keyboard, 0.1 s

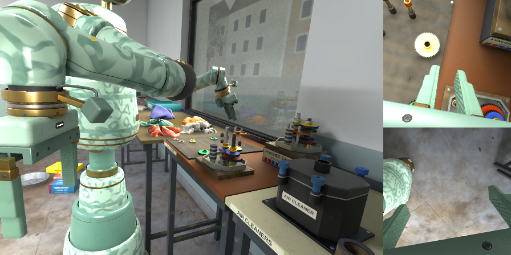R -193 172 270, 0 100 0, 4 0 -100, 110. L 200 154 978, 44 87 20, 42 0 -91, 22. Base. Camera 338, 1 21 98, 100 -6 0

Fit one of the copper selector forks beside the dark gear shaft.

L> d12 f2 w21
